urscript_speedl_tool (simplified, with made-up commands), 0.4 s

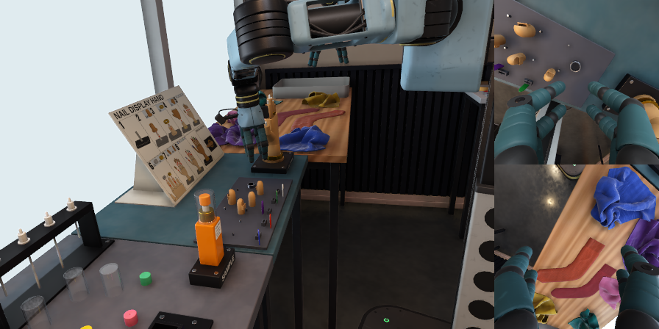R 296 157 1432, 0 100 0, -96 0 -28, 112, tips 19 -66 131, 19 66 131, -19 66 131, -19 -66 131. L 1 330 936, 9 100 1, -16 0 99, 28, tips 19 22 131, 19 -22 131, -19 -22 131, -19 22 131. Base. Camera 1275, -3 36 93, 100 7 0

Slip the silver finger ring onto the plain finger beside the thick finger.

right: speedl(in_tool([0.000, 0.000, 0.000, 0.00, 0.00, 0.00]), a=5)
right: rq_move(0)
right: set_thumb([0.000, 0.000, 0.000])
right: set_index([0.000, 0.000, 0.000])
right: set_middle([0.000, 0.000, 0.000])
right: set_ring([0.000, 0.000, 0.000])
left: speedl(in_tool([0.006, -0.006, 0.069, 0.00, 0.00, 0.03]), a=5)
left: rq_move(190)
left: set_thumb([0.000, 0.000, 0.000])
left: set_index([0.000, 0.000, 0.000])
left: set_middle([0.000, 0.000, 0.000])
left: set_ring([0.000, 0.000, 0.000])
set_base([0.000, 0.000, 0.000])
